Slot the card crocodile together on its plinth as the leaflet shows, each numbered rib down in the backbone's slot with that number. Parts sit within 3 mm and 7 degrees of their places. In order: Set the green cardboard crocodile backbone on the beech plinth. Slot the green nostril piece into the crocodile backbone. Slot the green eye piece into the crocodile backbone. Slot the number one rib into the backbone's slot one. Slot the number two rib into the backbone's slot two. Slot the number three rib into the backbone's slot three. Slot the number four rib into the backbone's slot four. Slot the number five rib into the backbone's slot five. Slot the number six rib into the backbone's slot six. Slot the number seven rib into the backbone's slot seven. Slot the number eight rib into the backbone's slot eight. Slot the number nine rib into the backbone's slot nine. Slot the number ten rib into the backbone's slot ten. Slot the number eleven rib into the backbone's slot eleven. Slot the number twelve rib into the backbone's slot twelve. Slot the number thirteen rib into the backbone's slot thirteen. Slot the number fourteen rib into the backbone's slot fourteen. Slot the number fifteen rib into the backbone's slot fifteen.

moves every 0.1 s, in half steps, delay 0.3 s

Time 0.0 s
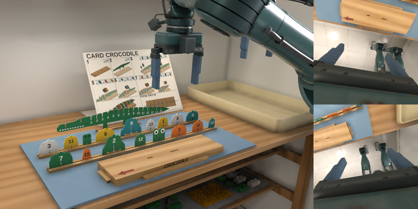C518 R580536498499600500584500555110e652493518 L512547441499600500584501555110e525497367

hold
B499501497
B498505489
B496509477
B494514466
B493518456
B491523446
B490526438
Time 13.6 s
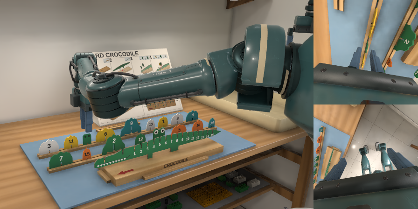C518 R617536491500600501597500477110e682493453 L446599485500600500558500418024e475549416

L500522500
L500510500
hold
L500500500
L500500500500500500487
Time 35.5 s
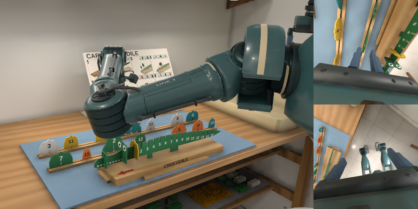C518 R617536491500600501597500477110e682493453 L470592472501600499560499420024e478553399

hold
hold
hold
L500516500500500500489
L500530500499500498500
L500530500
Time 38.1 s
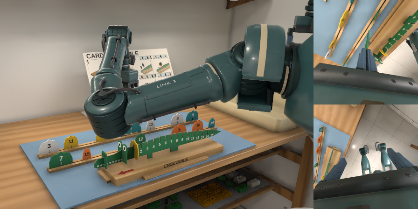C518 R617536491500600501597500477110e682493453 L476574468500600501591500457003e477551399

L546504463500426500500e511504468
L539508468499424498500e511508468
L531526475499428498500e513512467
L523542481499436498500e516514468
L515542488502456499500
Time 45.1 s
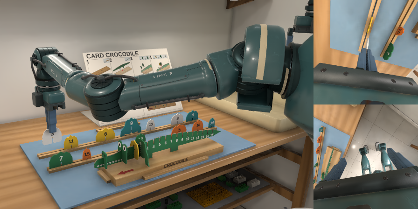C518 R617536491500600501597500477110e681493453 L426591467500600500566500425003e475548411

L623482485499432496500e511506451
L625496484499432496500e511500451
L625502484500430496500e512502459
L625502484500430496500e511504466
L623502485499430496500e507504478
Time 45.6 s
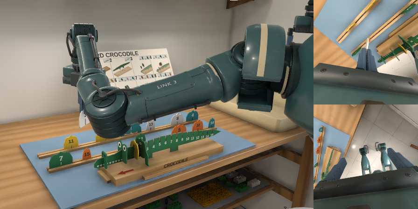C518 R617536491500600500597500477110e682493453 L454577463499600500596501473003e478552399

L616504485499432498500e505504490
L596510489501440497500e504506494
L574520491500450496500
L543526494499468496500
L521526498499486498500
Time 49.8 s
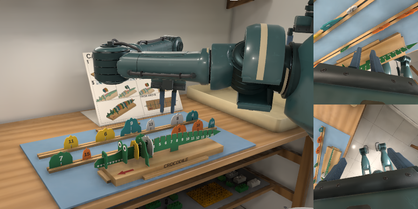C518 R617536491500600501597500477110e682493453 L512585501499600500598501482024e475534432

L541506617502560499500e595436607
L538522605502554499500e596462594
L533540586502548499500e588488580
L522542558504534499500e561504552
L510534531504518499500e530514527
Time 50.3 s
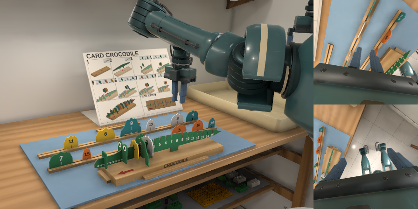C518 R617536491500600501597500477110e682493453 L523585532499600500574500432024e494509464

L502520512e509514512
hold
L500500500500500500500
hold
hold
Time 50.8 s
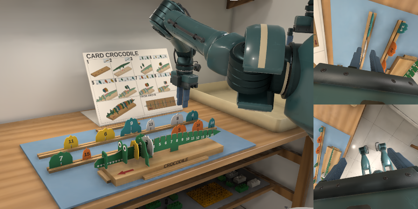C518 R617536491500600501597500477110e682493453 L528593543500600501558501418024e508510476

L500502500 B501499500
B506495500
B515487500
B523480500
B526478500
B522481500
B512490500
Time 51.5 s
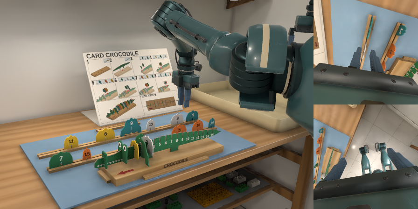C518 R620536493500600501597500477110e684493455 L530593545500600501558501418024e511510479

hold
hold
hold
hold
hold
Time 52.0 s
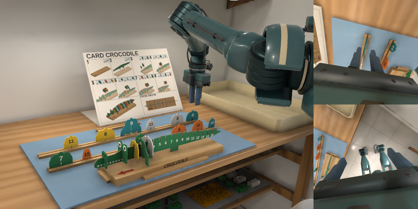C518 R630536501500600500597500477110e694493462 L541593553499600501558501418024e520510486

hold
L499526498500500500489
L499550496e511512511
L499552496e520504514
L500534500e521496511
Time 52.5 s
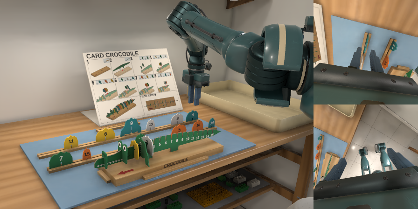C518 R629536500500600501597500477110e694493462 L540594552500600501558501418024e520510485

L500516500e514496508
Le505496502
hold
L500500500500500500488
hold
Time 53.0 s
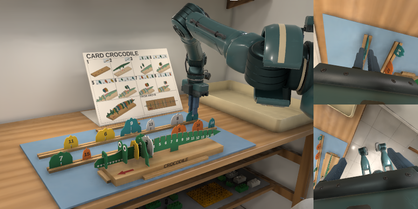C518 R629536500500600501597500477110e694493462 L540603552500600501557501418013e524511488

hold
hold
hold
hold
L500482500
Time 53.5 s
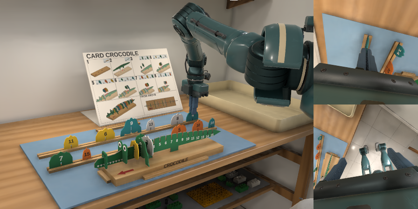C518 R629536500500600501597500477110e694493462 L540604552500600501557501418003e524511488

L499458496500498500500
L490428478500488500500
L481410456500478500500
L470404432499466498500
L461416410497456499500e440442410
L455442395498448501500
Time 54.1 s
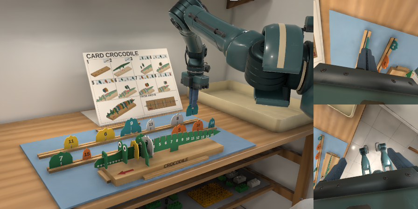C518 R629536500500600500597500477110e694493462 L538590547500600502564502423003e518502481

L453468389498444501500
L453488388496444500500e441492396
L455498389496446500500e457488399
L454502387498444501500e478472397
L451502384498442501500e499452396
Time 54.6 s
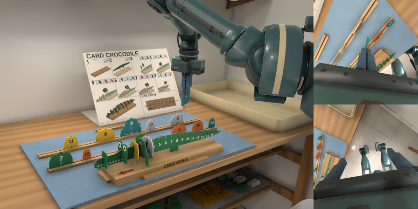C518 R629536500500600500597500477110e694493462 L527576523500600502590501456003e504493460

L448500381498440501500e516442397
L447500379497440499500e528442399
L448500381497440499500e529458397
L446500381498440501500e520488383
L452506392498446501500e507518384
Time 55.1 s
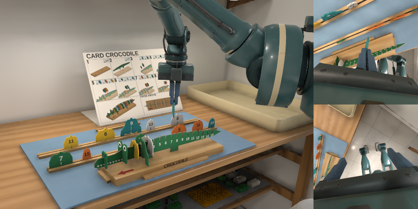C518 R629536500500600500597500477110e694493462 L514576493499600502600500507003e500484432

L460512406498452501500e503532396
L471520436498466501500e500526434
L483526461498480501500e499514475
L492520484498490501500
L498510494
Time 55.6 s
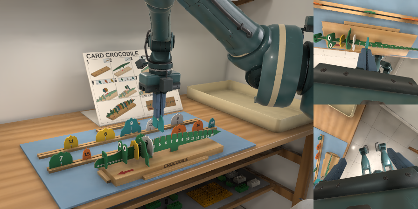C518 R629536500500600501597500477110e694493462 L501579464500600501584499555003e504484399

hold
hold
L498506501
L496512501501502502500
L497522499
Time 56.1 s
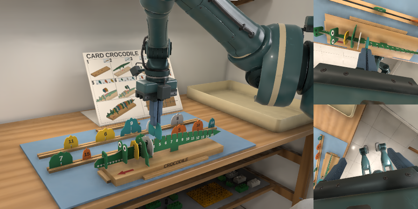C518 R629536500500600501597500477110e694493462 L500582461499600501581500558003e503485399

L500530500
L500536500
L500536500
L502528499
L500516500
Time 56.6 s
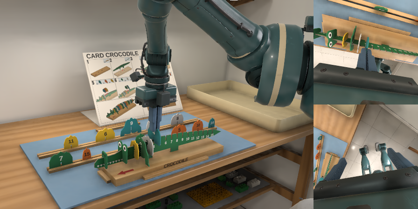C518 R629536500500600501597500477110e694493462 L500587461499600501582501558003e502486402

L500508500
hold
hold
L500500500500498500510
hold
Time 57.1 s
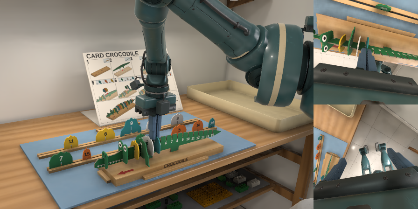C518 R629536500500600501597500477110e694493462 L500593461498600501582501557003e499488405

L500500500500500500500
hold
hold
hold
L500480500
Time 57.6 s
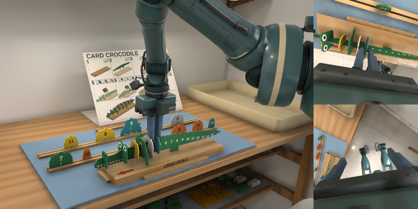C518 R629536500500600501597500477110e694493462 L500593461498600501582501558013e499488405

L501464502500502500500
L502462506500508500500
L506472515500518500511
L515486535500540500500
L526496556500562500500
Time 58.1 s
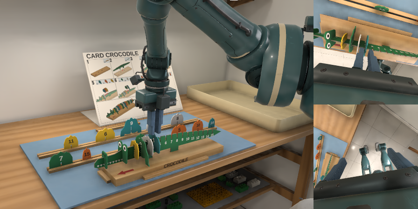C518 R629536500500600501597500477110e694493462 L500587462498600501583501556013e501486402

L536502576500574500500
L542502593500578500500
L547502600500580500500
L548502602500580500500
L548506602500580500500
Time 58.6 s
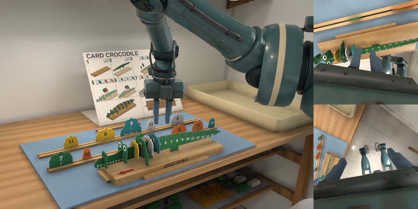C518 R629536500500600501597500477110e694493462 L507585476499600501599501511024e496491409

L546514598500578500500
L539536586502576499500
L530554568502570499500
L521552543503550501500
L511538524503528501500
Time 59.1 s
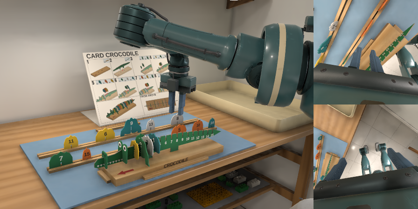C518 R629536500500600501597500477110e694493462 L519587503500600500581500441024e488512435

L504520509
L501506502500504500500
L500500500
hold
L500502500500498500489
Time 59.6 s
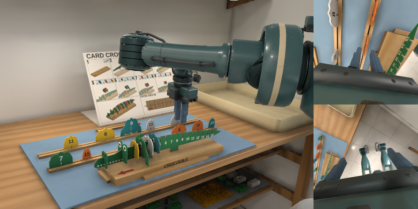C518 R629536500500600501597500477110e694493462 L523598511500600501558501418024e488529446

L497516499
L497530499
L499532498
L500522500
L499512498
hold
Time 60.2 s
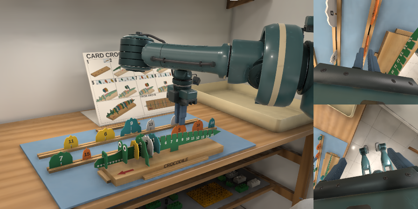C518 R629536500500600501597500477110e694493462 L523601511500600500558500419013e488530446

L500500500
L501498502500500500488
hold
L500500500
hold
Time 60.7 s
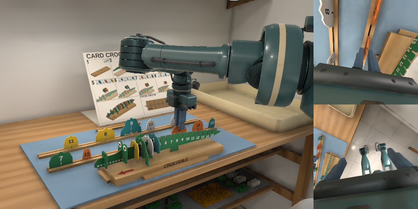C518 R629536500500600501597500477110e694493462 L523604511500600500558500419013e488531446

hold
hold
hold
hold
L500482500
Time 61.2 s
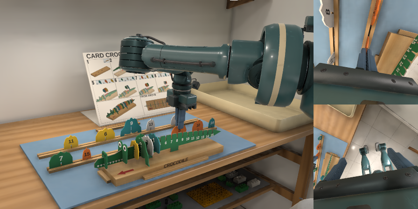C518 R629536500500600501597500477110e694493462 L523604511500600500558500419002e488531447

L499462496500496500500
L495434487500482500500
L490416474500466500500
L483408455498448501500
L475412439498434501500e501412429
L471436423500428500500e509408413
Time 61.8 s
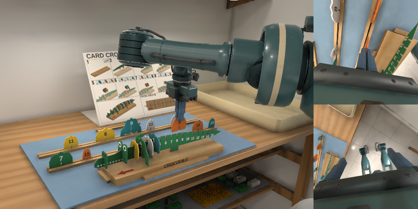C518 R629536500500600501597500477110e694493462 L522594509500600501565501424002e488526444

L466464412499424498500e518412403
L464486407499424498500
L462496407497424499500
L464500411498424501500
L468502416500426500500
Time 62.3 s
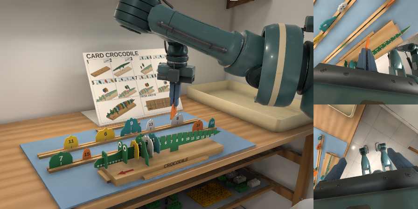C518 R629536500500600500597500477110e694493462 L515577490499600501597501478002e489503424

L473506429500430500500
L479512446500438500500
L487520466500456500500
L494522483500476500500
L497516493498490501500
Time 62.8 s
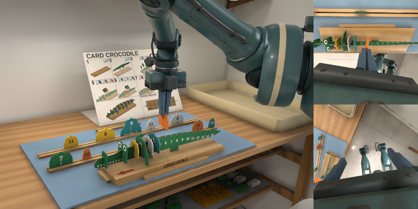C518 R629536500500600501597500477110e694493462 L506577468499600501590501544002e500489402

L499506498
hold
hold
L498506501
L499514503
